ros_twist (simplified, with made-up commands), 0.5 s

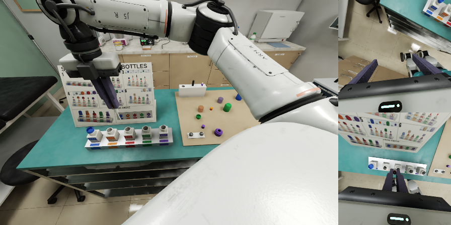R 499 -62 211, 0 -1 -100, -54 -84 1, 12. L 330 310 251, 0 0 -100, 0 -100 0, 128. Base. Head -36 46. Camera 135 -47 482, 56 -41 -72, -59 -81 0

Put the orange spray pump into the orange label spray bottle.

right_twist: {linear: {x: 0.008, y: 0.100, z: -0.035}, angular: {x: 0.00, y: 0.00, z: 0.00}}
right_gripper: {position: 0.009}
left_twist: {linear: {x: 0.000, y: 0.000, z: 0.000}, angular: {x: 0.00, y: 0.00, z: 0.00}}
left_gripper: {position: 0.128}
cmd_vel: {linear: {x: 0.000, y: 0.000}, angular: {z: 0.000}}
head: {pan: 0.00, tilt: 0.00}
